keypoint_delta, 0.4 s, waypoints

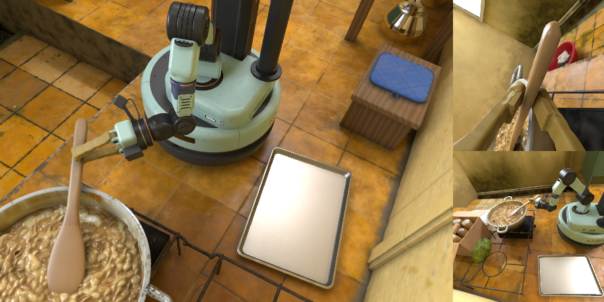R -258 617 396, -92 15 -36, 5 96 27, 11. Camera 924, 6 82 56, 100 -8 0

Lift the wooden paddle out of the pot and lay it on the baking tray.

R499482513502473500499454484
